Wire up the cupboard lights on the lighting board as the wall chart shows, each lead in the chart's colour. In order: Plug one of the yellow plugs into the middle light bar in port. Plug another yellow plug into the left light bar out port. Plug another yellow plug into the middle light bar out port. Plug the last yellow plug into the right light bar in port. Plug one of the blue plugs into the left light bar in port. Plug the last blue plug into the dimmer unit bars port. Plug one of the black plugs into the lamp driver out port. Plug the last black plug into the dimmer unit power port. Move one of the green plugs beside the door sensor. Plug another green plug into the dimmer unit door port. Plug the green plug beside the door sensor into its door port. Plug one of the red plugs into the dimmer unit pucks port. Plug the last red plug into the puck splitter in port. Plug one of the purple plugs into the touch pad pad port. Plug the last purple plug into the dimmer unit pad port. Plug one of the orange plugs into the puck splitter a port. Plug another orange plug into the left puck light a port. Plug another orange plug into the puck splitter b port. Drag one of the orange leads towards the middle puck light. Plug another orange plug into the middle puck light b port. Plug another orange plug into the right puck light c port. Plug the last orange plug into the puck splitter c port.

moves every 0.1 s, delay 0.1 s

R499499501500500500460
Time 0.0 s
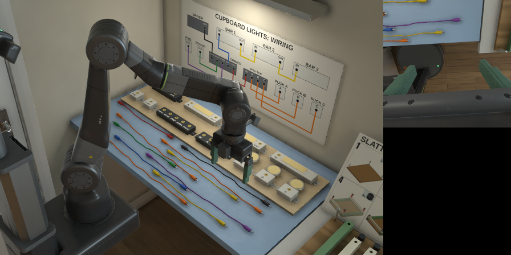C538 R532736502500600500572500431110e450637514

R493498507500500500460
R483495516500500500460
R471491527
R463489536501501499500
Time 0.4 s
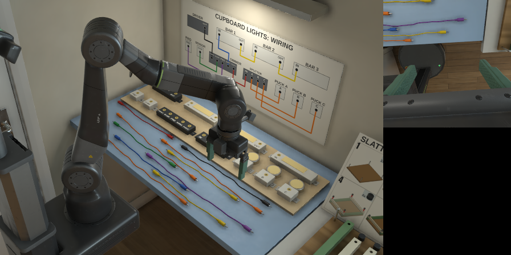C538 R528735507500600500572500431110e446637514

R460488540
R458488541501501500460
R458488542501501500460
R458488543501501500460
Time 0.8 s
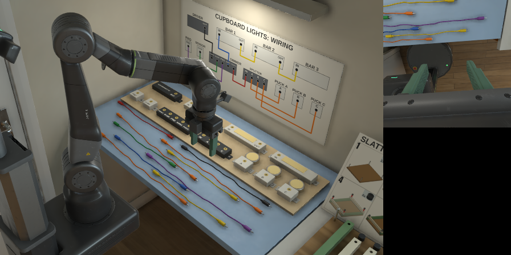C538 R508729526502600500571499430046e424634513

R458488543501501500475
R458488542502501500500
R459488541502501500500
R460488540501501500500
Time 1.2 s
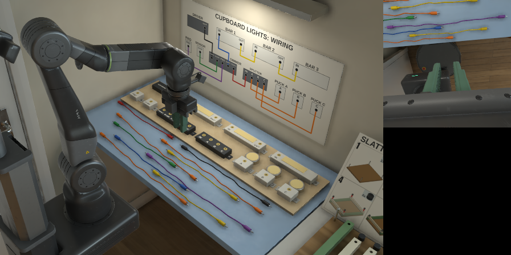C538 R490724544503600501570499428021e411634505

R466490535
R473492528
R483495518
hold
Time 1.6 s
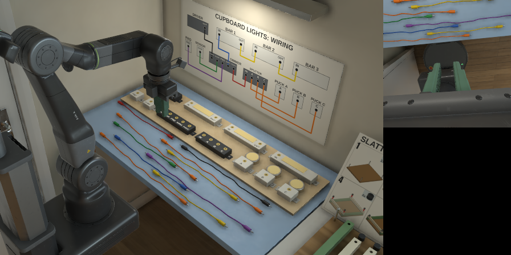C538 R479721555503600501570499428021e409635499

hold
hold
hold
R509512499499496502500
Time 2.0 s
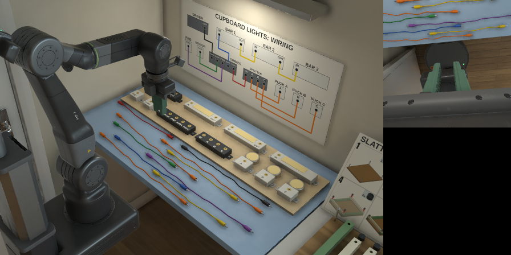C538 R478721556503600502570500428021e409635498

R519525498496491504500
R529536497492484507500
R534542496488478508500
R535545495486474508500
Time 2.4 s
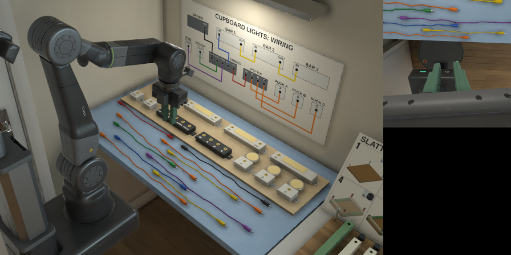C538 R487732555495600493581500442021e418633510

R534543495484473507500
R532540495483472506500
R531538496482471504500
R530537496482471502500
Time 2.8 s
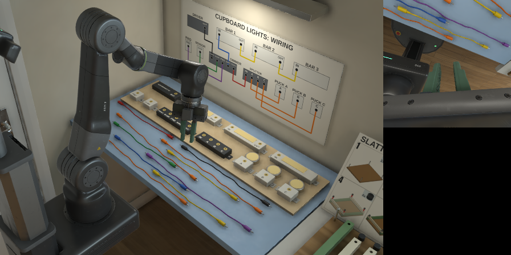C538 R502751553492594467598501479021e442638532

R529536496482472500500
R529536496482472497500
R530537497483471495500
R532539497483471494500
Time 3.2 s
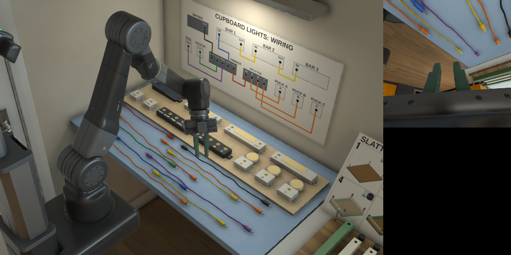C538 R515767551511581443598501520021e458648551

R534540496483472492500
R535542497485473491500
R534543498488475491500
R528537498492480492500
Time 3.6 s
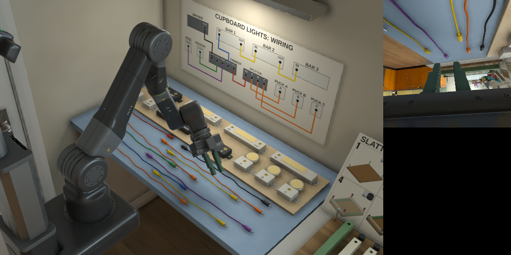C538 R530785550543564436582501557021e472663565

R520528498495486494500
R511515500
hold
hold
